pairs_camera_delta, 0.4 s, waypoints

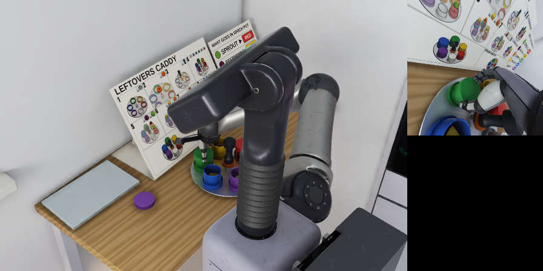R 0 52 1380, 0 79 61, -7 -61 79, 51, tips 13 8 104, 20 72 105, 5 72 105, -8 36 47. Base. Camera 950, 0 -79 -61

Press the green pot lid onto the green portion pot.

position x=+0 y=+9 z=+6 grip=-15 thumb thumb_x=+2 thumb_y=+35 thumb_z=-9 index index_x=-2 index_y=-20 index_z=-3 middle middle_x=-1 middle_y=-18 middle_z=-4 ring ring_x=+0 ring_y=+0 ring_z=+0 | base forward=+0 left=+0 turn_left=+0.0
